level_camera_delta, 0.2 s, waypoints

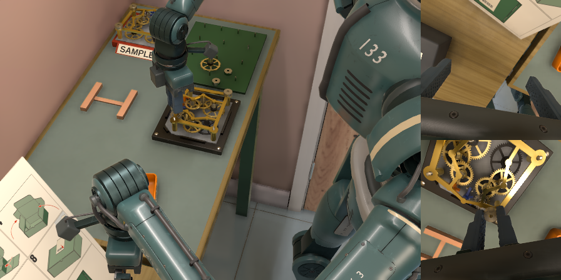R -66 855 900, 3 100 0, 46 -1 -89, 18. L -112 804 464, 0 100 0, 3 0 100, 110. Base. Camera 940, 1 73 68, 100 -1 0

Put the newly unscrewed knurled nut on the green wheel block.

R508494590502603499482 L500499500500500500500 B501500500
